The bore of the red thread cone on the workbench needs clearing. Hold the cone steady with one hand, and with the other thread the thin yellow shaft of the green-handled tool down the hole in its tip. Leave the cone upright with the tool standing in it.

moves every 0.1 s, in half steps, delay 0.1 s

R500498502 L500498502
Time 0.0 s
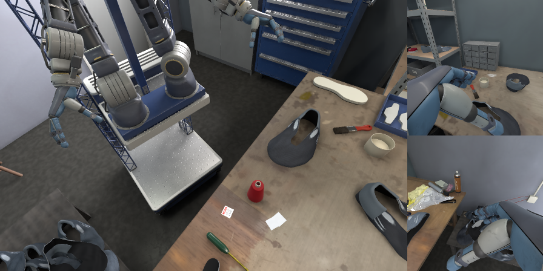C553 R412599332550575456428508431081t513490603i518589604m503590605r489590602e377552447 L543599420515568428401511489081t513510603i518411604m503411605r489410602e435541451

hold
Ri501500500r500491501
Rm501500500r500464495 L498500500
R498500500i502500500m502500500r502446473
Rr502455456
Rr502478459
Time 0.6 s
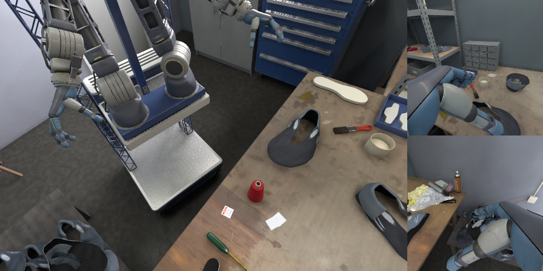C553 R412599332550575456428508431081t513490603i519589604m505590605r490544589e377552447 L543599420515568428401511489081t513510603i518411604m503411605r489410602e435541451

Rr501496477
hold
Rr500500497
Re512498504
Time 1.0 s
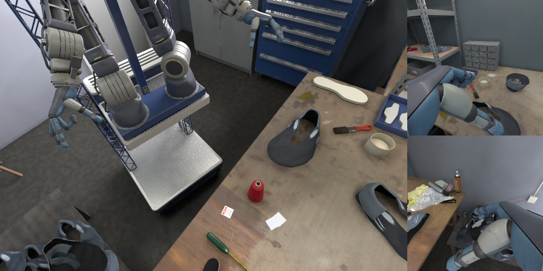C553 R412599332550575456428508431081t513489603i520589604m505590605r492533557e377552447 L543599420515568428401511489081t513510603i518411604m503411605r489410602e435541452

Re530496511
Re540494513
Re540494511
Re540496511
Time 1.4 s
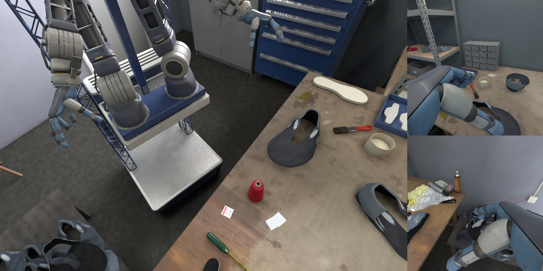C553 R412599332550575456428508431081t513489603i520589604m505590605r491533555e385551450 L543599420515568428401511489081t513510603i518411604m503411605r489410602e435541451

Re538496509
R502496498498498502500t500510501i500487501m500489500e530494503 L500500500
R506496490498492508500t500512501i500485501m500488500e516492490 L502504492500502500500
R513494480496488514500t500513501i500487500m500488500 L504508486500504500500
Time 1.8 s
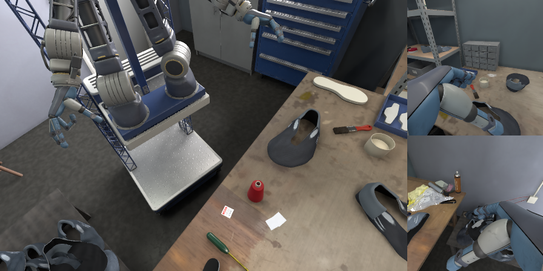C553 R412599332550575456429506430076t513494604i520582606m505584605r491533555e391549450 L543599420515568428401511489081t513510603i518411604m503411605r489410602e436541452

R519492473494484518500t500509500i500500499m500493500 L505510480500504500500
R523488467493478522500t500510500i500496500m500495499 L505512478500506500500
R525490463493476526500t500503500m500497500 L507514474500506500500
R527490463491476526500t500509500i500493501m500496500 L509514470500506498500
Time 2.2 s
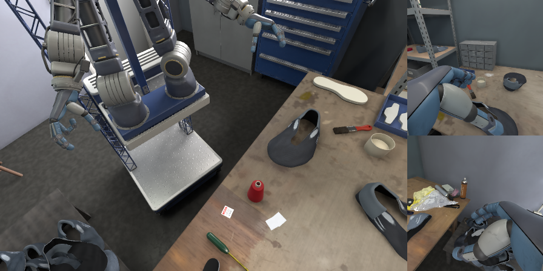C553 R416598325544580460440493420055t513507605i520574605m505574605r491533555e393546442 L544602415512568427401511493081t513510603i518411604m503411605r489410602e441540452

R529492463491476526500t501523497i499487500m500488499r500500498 L511516468500508498500
R529494463493476526500t500504500i500498500m500498500r500501500 L511520464500508500500
R529496463493476526500t500494500i500503499r500500501 L511522462500508500500
R529496463491474526500 L509522460500508500500
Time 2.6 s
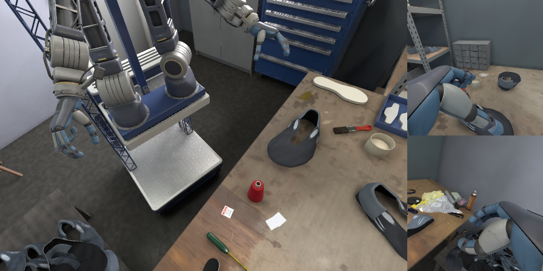C553 R423597316534586463458478412035t513519604i519566606m505568605r491534555e397542433 L546606407508568427401511499081t513510603i518411604m503411605r489410602e449539451

R529500465493474526500 L509522460500508500500
R531504465493474524500i500501500 L509522462502508498500
R533504465493474524500 L509524462502510498500
R533506467493474524500 L509524462500510500500
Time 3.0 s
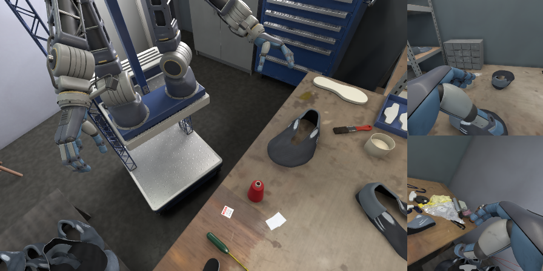C553 R429597308524590464482467407050t513508605i520571605m505571605r491533556e400539423 L549612398504569427401512505081t513510603i518411604m503411605r489410602e458538449

R535510467493474524500 L507524464500508500500
R533512467493472524500 L505526462500508500500
R533514469493472524500 L505526462500508500500
R533516469493472522500 L503528464500510500500
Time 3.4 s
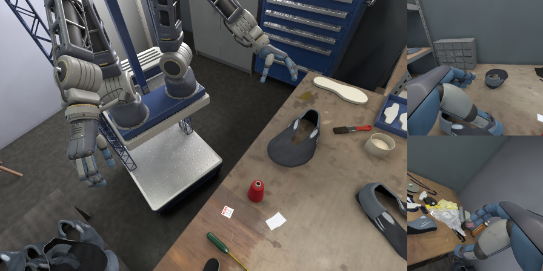C553 R437600300514592464508462408050t513508605i520571605m505571605r491533556e404538413 L550618389499569427401511512081t513510603i518411604m503411605r489410602e468539446

R535518469495472522500 L501528466500510498500
R535520473495472522500 L501528466500508498500
R531520475495474520500 L501528468500508500500
R529520477496476518500 L501526472500508500500
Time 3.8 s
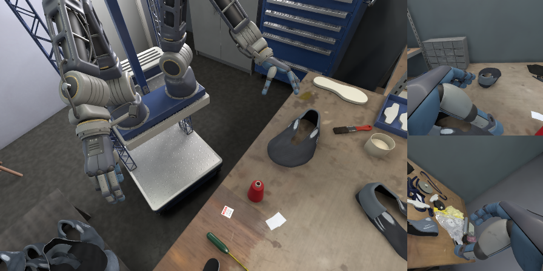C553 R445605294506592462534463414050t513508605i520571605m505571605r491533556e407538402 L551625381495569428403512519081t513510603i518411604m503411605r489410602e477540442

R529522479496476516500 L499526474500508500500
R529522481496476516500 L497526474500508500500
R529526481494474518500e501506454 L497526472500508500500
R533530479494470518500 L497530470500508500500
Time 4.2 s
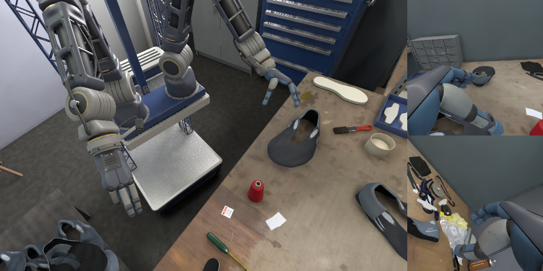C553 R451610289501592460554466423050t513508605i520571605m505571605r491533556e409539392 L551631375490569428404512525081t513510603i518411604m503411605r489410602e484542439

R531534477494468518500 L497532470500508498500
R537538481495468520500 L495534470500508498500
R534540483496468518500 L493534472502510500500
R532540483494468516500 L493534472502510500500
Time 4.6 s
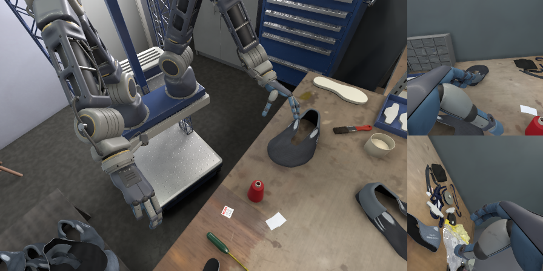C553 R460620283498590456577473442050t513508605i520571605m505571605r491533556e408543380 L550639367485570430406512532081t513510603i518411604m503411605r489410602e492546434

R532542485494468516500 L493534472500510500500
R532544487496466516500 L491536472500508500500
R530546489496466514500e504526444 L491536472500508498500e537524479
R530548489494466512500e517526450 L491536474500510498500
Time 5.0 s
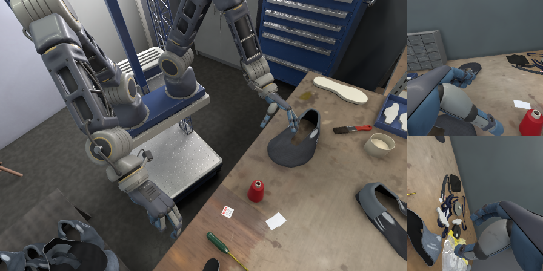C553 R466628280499588453590481462050t513508605i520571605m505571605r491533556e408548367 L548647361481570431408512538081t513510603i518411604m503411605r489410602e500551429

R532550493494466512500 L491536476500510500500
R528552495496466512500 L487536474500508500500
R526552497496466510500 L487536476500508500500
R528554499494466508500 L489536476500510500500
